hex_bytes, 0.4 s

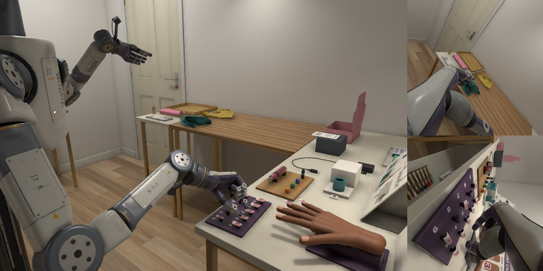R 100 419 661, 63 63 -45, 59 -2 80, 13, tips 15 27 125, 15 66 125, 6 44 75, -10 40 66, -22 39 59. L -268 3 1318, 87 34 35, 39 -6 -92, 96, tips 15 12 123, 21 -106 124, 4 -106 125, -13 -107 122, -28 -104 102. Base. Camera 467, -1 29 96, 100 2 0

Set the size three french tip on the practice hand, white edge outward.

89A802887800800800DD1800800800800800800800800800800800800800800800800800800800800800000800800800800800800800800800800800800800800800800800800
